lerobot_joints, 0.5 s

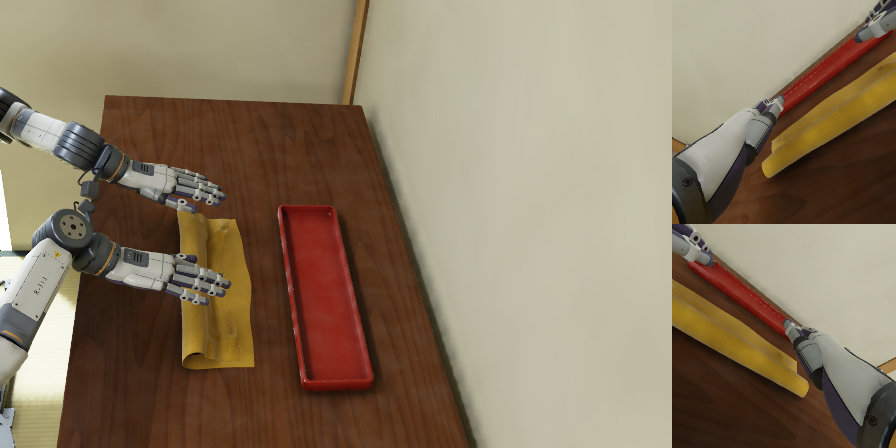R joints 46 36 -72 117 1 -81 76, 546 -91 66, 32 0 -95, 95 -1 32, 28, tips 56 104 74, 26 140 101, 4 153 102, -18 145 98, -40 121 88. L joints 24 32 -45 119 -3 -76 54, 548 129 67, 32 0 -95, -95 0 -32, 30, tips 55 -104 75, 27 -143 97, 4 -153 102, -18 -145 98, -40 -123 85. Torso joints 649. Base. Camera 553 -1138 1080, 19 77 -61, 98 -14 13
{"right_j1.pos": 45.7, "right_j2.pos": 35.5, "right_j3.pos": -72.1, "right_j4.pos": 117.3, "right_j5.pos": 0.6, "right_j6.pos": -81.0, "right_j7.pos": 75.8, "right_grip.pos": 29, "right_thumb_x.pos": 56.0, "right_thumb_y.pos": 103.8, "right_thumb_z.pos": 74.5, "right_index_x.pos": 26.4, "right_index_y.pos": 139.9, "right_index_z.pos": 101.3, "right_middle_x.pos": 4.3, "right_middle_y.pos": 153.1, "right_middle_z.pos": 101.8, "right_ring_x.pos": -17.5, "right_ring_y.pos": 145.0, "right_ring_z.pos": 97.7, "right_little_x.pos": -39.5, "right_little_y.pos": 120.8, "right_little_z.pos": 87.9, "left_j1.pos": 24.4, "left_j2.pos": 31.8, "left_j3.pos": -45.3, "left_j4.pos": 119.2, "left_j5.pos": -3.1, "left_j6.pos": -75.8, "left_j7.pos": 53.7, "left_grip.pos": 31, "left_thumb_x.pos": 55.4, "left_thumb_y.pos": -103.7, "left_thumb_z.pos": 74.6, "left_index_x.pos": 26.6, "left_index_y.pos": -143.2, "left_index_z.pos": 96.7, "left_middle_x.pos": 4.4, "left_middle_y.pos": -153.5, "left_middle_z.pos": 102.3, "left_ring_x.pos": -17.7, "left_ring_y.pos": -145.2, "left_ring_z.pos": 97.6, "left_little_x.pos": -40.0, "left_little_y.pos": -123.0, "left_little_z.pos": 85.1, "t1.pos": 648.7, "forward.pos": 0.0, "left.pos": 0.0, "turn_left.pos": 0.0}

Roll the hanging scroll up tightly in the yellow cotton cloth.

{"right_j1.pos": 38.7, "right_j2.pos": 33.4, "right_j3.pos": -77.6, "right_j4.pos": 104.5, "right_j5.pos": -20.6, "right_j6.pos": -68.2, "right_j7.pos": 87.2, "right_grip.pos": 29, "right_thumb_x.pos": 55.8, "right_thumb_y.pos": 104.2, "right_thumb_z.pos": 74.7, "right_index_x.pos": 26.4, "right_index_y.pos": 142.9, "right_index_z.pos": 96.3, "right_middle_x.pos": 4.2, "right_middle_y.pos": 153.2, "right_middle_z.pos": 101.7, "right_ring_x.pos": -17.5, "right_ring_y.pos": 145.2, "right_ring_z.pos": 97.5, "right_little_x.pos": -40.0, "right_little_y.pos": 122.7, "right_little_z.pos": 84.7, "left_j1.pos": 17.2, "left_j2.pos": 30.3, "left_j3.pos": -48.4, "left_j4.pos": 106.1, "left_j5.pos": -23.0, "left_j6.pos": -55.8, "left_j7.pos": 65.6, "left_grip.pos": 31, "left_thumb_x.pos": 55.5, "left_thumb_y.pos": -103.7, "left_thumb_z.pos": 74.6, "left_index_x.pos": 26.7, "left_index_y.pos": -143.0, "left_index_z.pos": 96.7, "left_middle_x.pos": 4.5, "left_middle_y.pos": -153.0, "left_middle_z.pos": 102.6, "left_ring_x.pos": -17.6, "left_ring_y.pos": -145.3, "left_ring_z.pos": 97.7, "left_little_x.pos": -40.0, "left_little_y.pos": -123.1, "left_little_z.pos": 85.0, "t1.pos": 648.6, "forward.pos": 0.0, "left.pos": 0.2, "turn_left.pos": 0.0}
